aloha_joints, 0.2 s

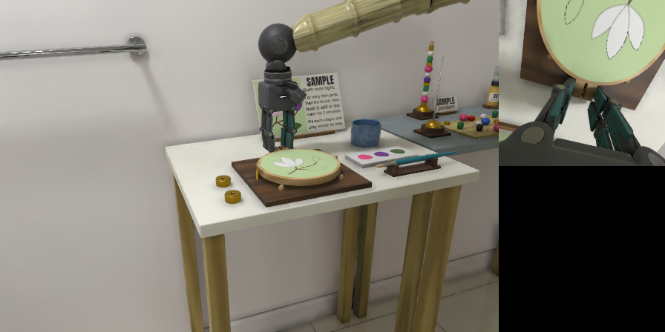R joints 103 43 64 92 99 73 -108, 819 -253 48, 1 0 -100, 46 89 0, 35. Torso joints 591. Base. Camera 234 450 351, 65 -66 -37, -72 -69 -3
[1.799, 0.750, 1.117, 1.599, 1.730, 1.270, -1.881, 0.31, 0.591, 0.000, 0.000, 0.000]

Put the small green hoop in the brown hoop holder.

[1.792, 0.748, 1.115, 1.595, 1.729, 1.264, -1.882, 0.24, 0.591, 0.000, 0.000, 0.000]
